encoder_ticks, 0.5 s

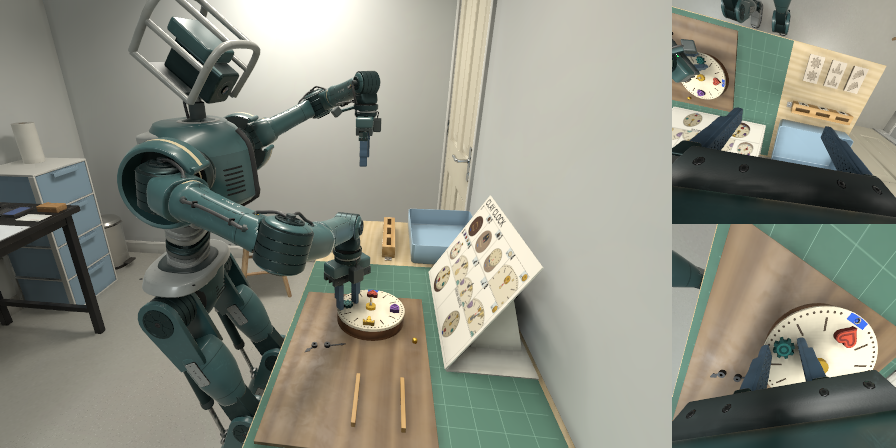R joints 81 29 -104 105 -103 75 -54, 402 -80 858, 0 0 -100, 73 68 0, 37. L joints 116 50 -91 104 -69 104 -124, 419 225 1158, 0 0 -100, 0 100 0, 110. Torso joints 421. Base. Camera 490 -903 1420, -13 91 -39, 99 14 -1
2972,2374,868,3245,880,2899,1436,37,3366,2622,1007,3230,1265,3227,636,110,421,0,0,2048

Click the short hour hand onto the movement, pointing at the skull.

2982,2497,898,3371,874,2940,1794,26,3366,2622,1007,3230,1264,3227,636,110,421,0,0,2048
